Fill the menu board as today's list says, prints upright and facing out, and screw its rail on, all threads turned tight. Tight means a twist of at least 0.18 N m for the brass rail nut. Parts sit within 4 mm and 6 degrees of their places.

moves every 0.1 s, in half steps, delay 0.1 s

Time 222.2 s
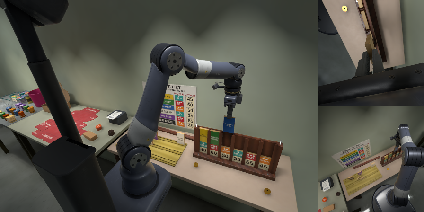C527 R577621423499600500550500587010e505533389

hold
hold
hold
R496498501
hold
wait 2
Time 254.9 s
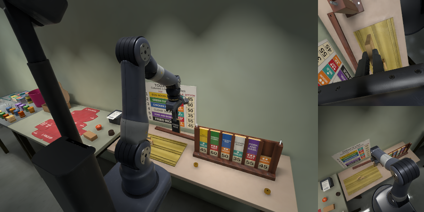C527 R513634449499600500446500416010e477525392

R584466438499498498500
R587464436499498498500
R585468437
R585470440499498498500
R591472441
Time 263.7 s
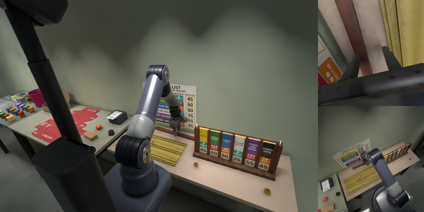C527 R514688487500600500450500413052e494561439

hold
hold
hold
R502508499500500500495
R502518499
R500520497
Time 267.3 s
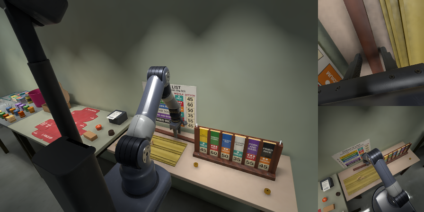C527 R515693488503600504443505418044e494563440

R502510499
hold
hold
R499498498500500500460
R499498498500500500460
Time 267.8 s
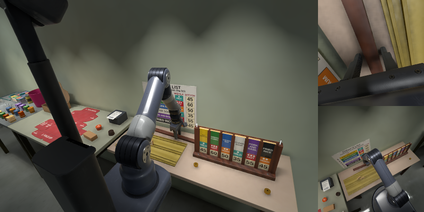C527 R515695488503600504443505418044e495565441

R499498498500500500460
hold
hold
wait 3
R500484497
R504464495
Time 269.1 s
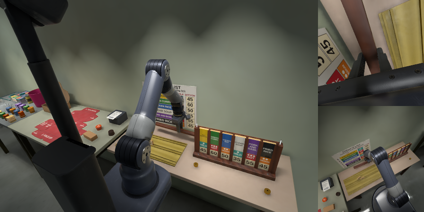C527 R522674481503600505443505418029e495550429

R545410453
R543412454
R545410453
R546412452499500498500
R548418448
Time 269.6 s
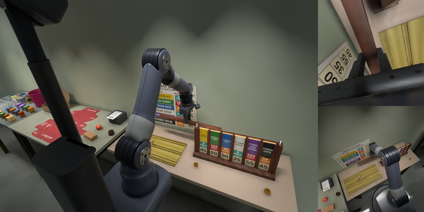C527 R533652470503600505443505418029e495539415

R555426443
R561434438
R567446433500498500500
R569460429
R574472426499496498500
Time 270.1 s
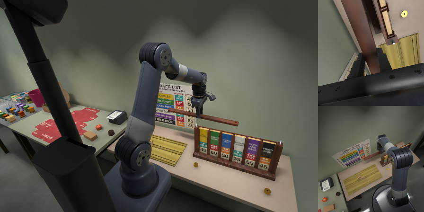C527 R549634454503600505444506417029e495532401

R574484423
R576494422498496501500
R576504424498496501500
R577510423499496498500
R570510426499496498500
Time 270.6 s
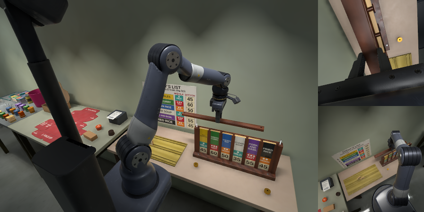C527 R570632433502600504447505415029e503533393

R561510435
R546508452500498500500
R531510468
R515510483
R505506494
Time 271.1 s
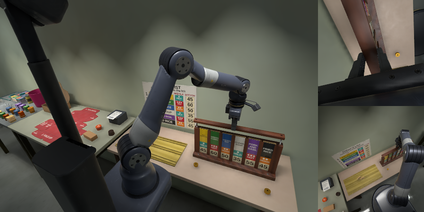C527 R583635420502600504449505414029e512537389

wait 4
R498498501
hold
hold
hold
R497500500
R496506498
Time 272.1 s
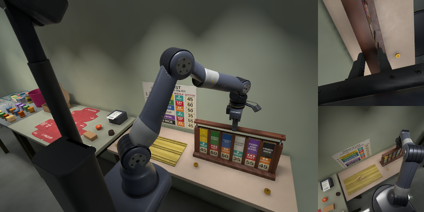C527 R583636420502600504449505414029e512537389

R496510498
R499510498
R499510498
R499510498
R499510498
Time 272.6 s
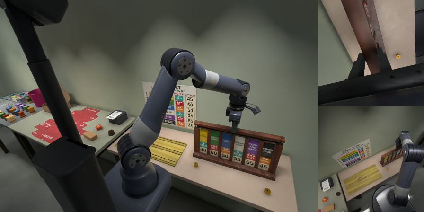C527 R583639420502600504449505414029e513538389

R499510498
R497510500
R498510501
R500510500
R500510500
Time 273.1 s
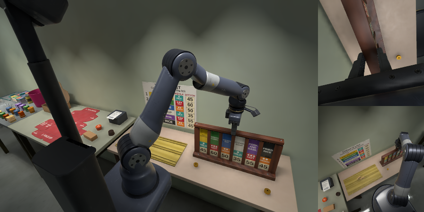C527 R583642420502600504449505414029e514539390

R499508498
R499508498
hold
hold
R499502498499500498511
hold
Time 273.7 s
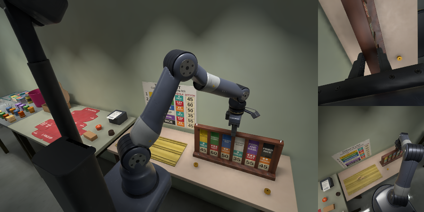C527 R583644420502600505449505414029e515539390

hold
hold
hold
R497484500
R496468498500500500508
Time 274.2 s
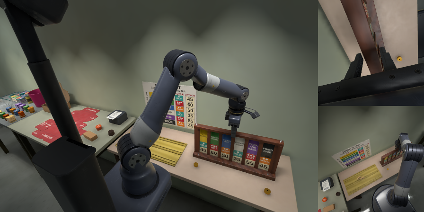C527 R583644420503600504449505414040e515539390

R481466482
R459474463498498501500
R435500452497498502500
R421530450495500504500
R413552459495500504500
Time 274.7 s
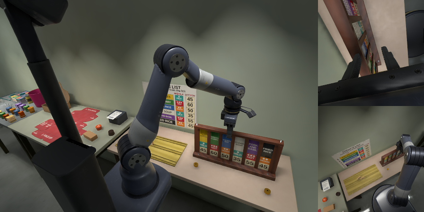C527 R573640412502600503450503413048e507534386

R415562475
R420572494498498501500
R425576510
R428582525498500501500
R434582533
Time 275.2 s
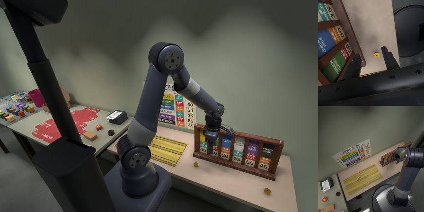C527 R551659409500600501450501413048e503532387

R440584536
R444582535
R452574529
R463564524
R477548515
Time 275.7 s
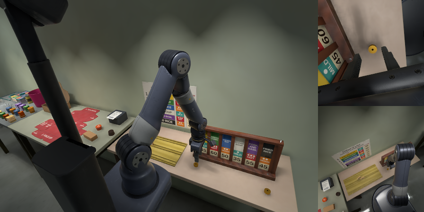C527 R536680418500600500450500413048e511541400

R488532507
R494516502
R497506500
R500500500
hold
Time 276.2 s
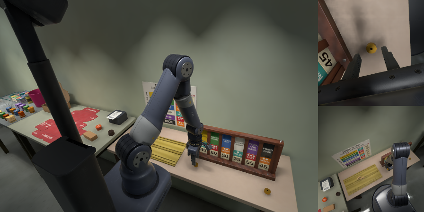C527 R533687420500600500450500413048e515546406

hold
hold
R502500499
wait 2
R500504497500496500490
R501512494500492500500
R501520494500490500500
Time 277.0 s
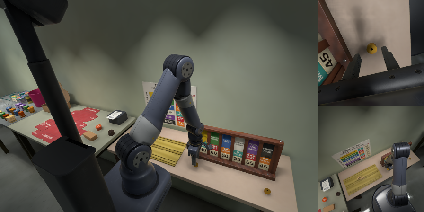C527 R534687419500600500451500413048e516546406

R499526496500490500500
R500530497500492500500
R500526497
R499514498
hold
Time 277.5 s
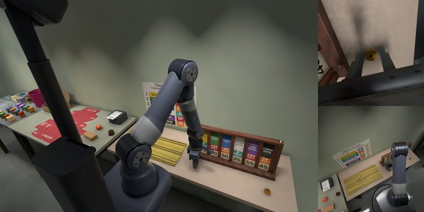C527 R534694418500600500457500409038e520552409

hold
R500498500500500500462
hold
hold
R499500498
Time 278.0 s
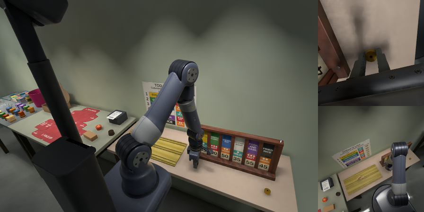C527 R534694419500600500457500410025e520552409

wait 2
R499484498
R499466498500498500500
R496440498500490500500
R493418500500480500500
R491404502500468500500
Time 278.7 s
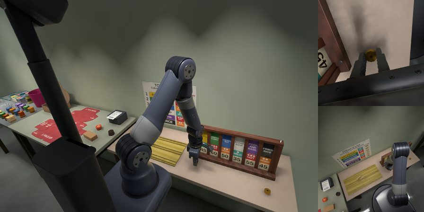C527 R533687418500600500460500408024e516546406

R488398501500458500500
R489396506500456500500
R491394512500454500500
R497400520498454501500
R504402528498452501500
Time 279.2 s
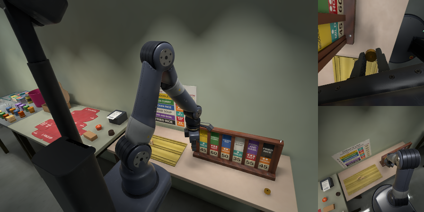C527 R531660420501600500497500400024e495529393

R510406540500452500500
R517414548500454500500
R524426555500458500500
R528444559500464500500
R527464555500474500500
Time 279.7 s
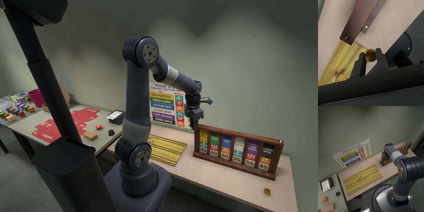C527 R534635432501600500540500408024e484525387

R525476549500482500500
R520486535500488500500
R514492525501492502500
hold
hold
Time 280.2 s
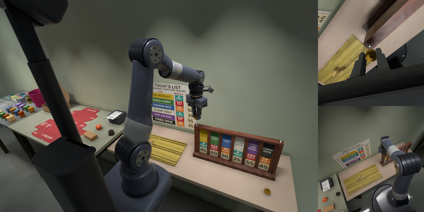C527 R540629444500600500555500416024e488527392

hold
hold
R500500500
R500504500
R500508500
R500510500
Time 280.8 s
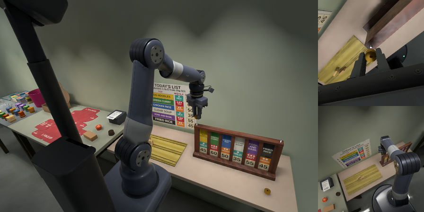C527 R541630444500600500555500416024e488527393

R500510500
R500510500
R500510497
R500510497
R500510500
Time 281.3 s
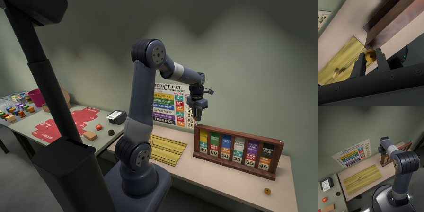C527 R541633444500600500555500416024e490528394

R500512500
R499512498
R499510498
R499508498
R500510500
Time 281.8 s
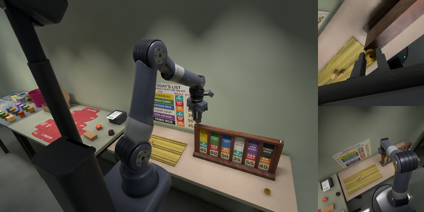C527 R541636444500600500555500416024e491529395

R502510499
R500510497
R499510498
R500510500
R500510500
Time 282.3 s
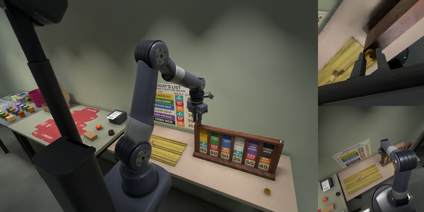C527 R541639444500600500555500416024e492530396

R500498500
hold
hold
hold
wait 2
R500498500500544500500
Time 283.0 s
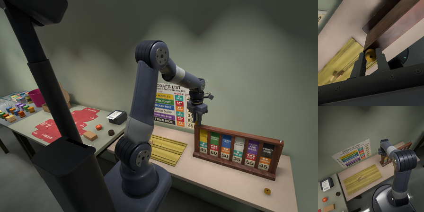C527 R541640444500600500555500416024e492530396

R500498500500590500500
R500500500500608500500
R500500500500612500500
R500500500500610500500
R500500500500610500500
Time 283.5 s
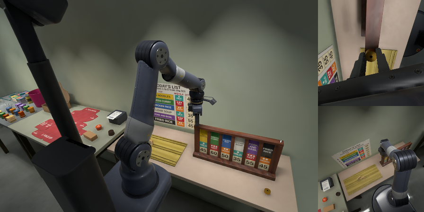C527 R541640444500600500474500403024e492530397

R500500500500612500500
R500500500502610499500
R500500500502612499500
R501500502500608500500
R501500502502610499500
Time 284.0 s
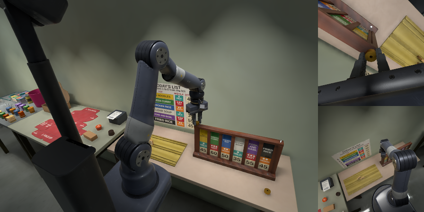C527 R541640444499600500404499472024e492530397

R501500502502610499500
R501500502502612499500
R501500502502612499500
R501500502502610499500
R501500502502612499500
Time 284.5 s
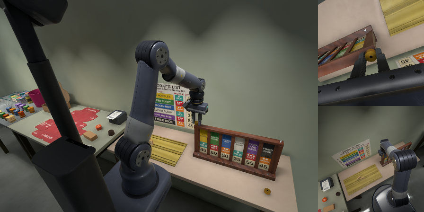C527 R540640444499600500426499568024e492530397

R501500502502612499500
R501500502502610499500
R501500502502610499500
R501500502502612499500
R503500500502612499500
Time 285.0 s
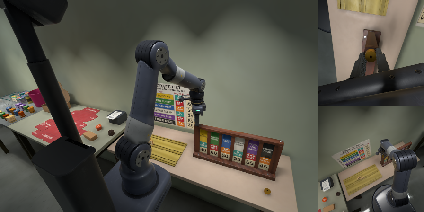C527 R540640444499600500520500598024e492530397

R503500500502610499500
R503500500500612497500
R503500500500610497500
R502500499500610497500
R502500499500610497500
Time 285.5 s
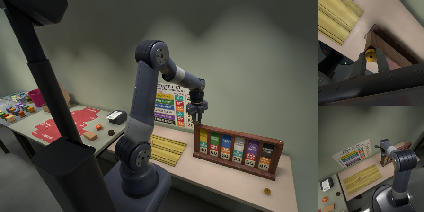C527 R540640444499600501597501523024e492530397

R502500499500610497500
R500500500499602498500
R500500500499566498500
hold
R500500500499504498500
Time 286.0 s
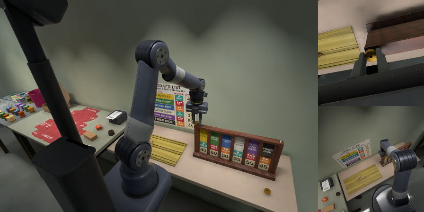C527 R541640444499600500589501455024e492530397

hold
hold
R500500500499498498510
R500500500499498498509
hold
hold
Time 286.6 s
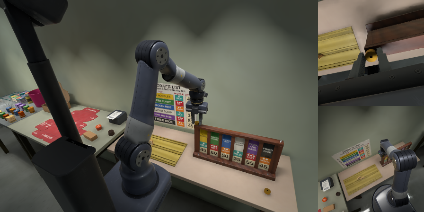C527 R541640444500600500589500455033e492530397

R500500497500492500512
R500500497500454500500
R500498497500414500500
R499498498500394500500
R499500498500390500500
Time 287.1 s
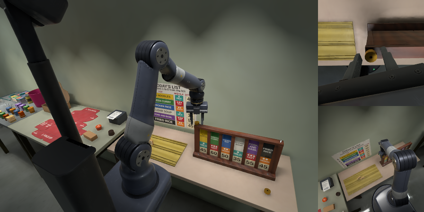C527 R541640444500600500599500486045e492530397

R500500500500390500500
R500500500500388500500
R499498498500388500500
R499498498500392500500
R499498498500390500500
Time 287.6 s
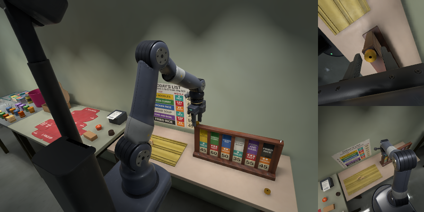C527 R541640444500600501563500578045e492530397

R499500498499390498500
R500500497499392498500
R500500500500392500500
R500500500498390501500
R499498498498390501500
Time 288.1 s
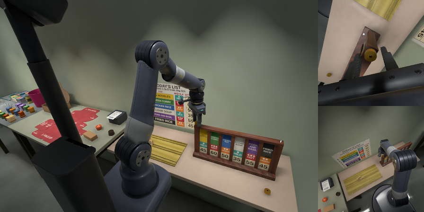C527 R541640444500600501466499594045e492530397

R500498497500390500500
R502498499500390500500
R500500500500390500500
R500500500500388500500
R499498498499392498500
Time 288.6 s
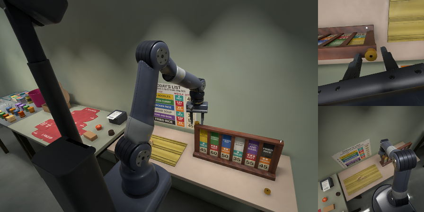C527 R541640444499600500402499518045e493530397

R499498498499392498500
R499500498500390500500
R502500499500392500500
R502500499500390500500
R499498498500388500500
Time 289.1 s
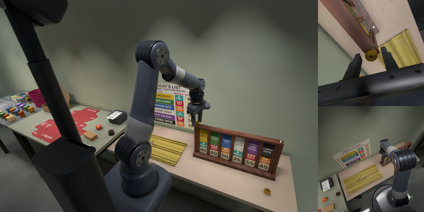C527 R541640444500600500432500426045e492530397

R499498498500388500500
R499498498500392500500
R502500499500390500500
R502500499500398500500
R499500498500438500500
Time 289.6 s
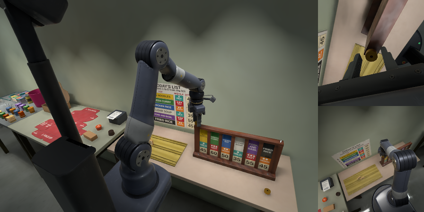C527 R541640444500600500538500407045e492530397

R499498498500476500500
hold
R500500500500500500460
R500500500500502500460
R499500498500502500460
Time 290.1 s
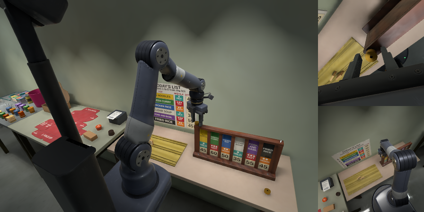C527 R541640444500600500555500417045e492530397

R500498497500500500465
hold
hold
R500498500500508500500
R500498500502546499500
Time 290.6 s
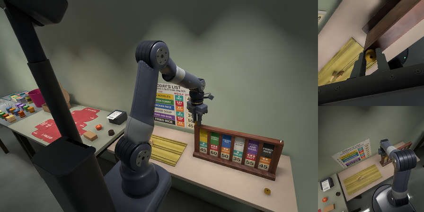C527 R541640444500600500555500416024e492530397

R500498500502586499500
R500498500502606499500
R500498500502610499500
R498498501502610499500
R498498501502608499500
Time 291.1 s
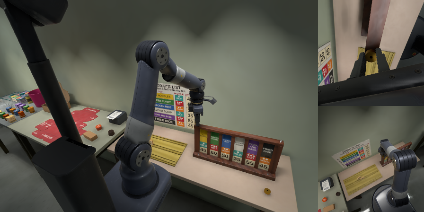C527 R541640444499600500483499401024e493530397

R498498501502610499500
R498498501502610499500
R500498503502608499500
R500498503502610499500
R500498503502608499500
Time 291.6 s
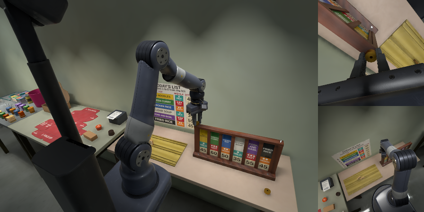C527 R541640444499600500407499463024e493530397

R500498503502608499500
R500498503502610499500
R501500502502612499500
R502500503500608497500
R502500503500610497500
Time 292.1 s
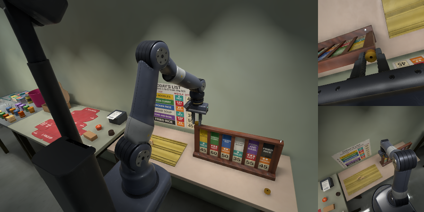C527 R540640444499600500420499560024e493530397

R502500503500610497500
R502500503500612497500
R503500500500610497500
R503500500500608497500
R503500500499608498500
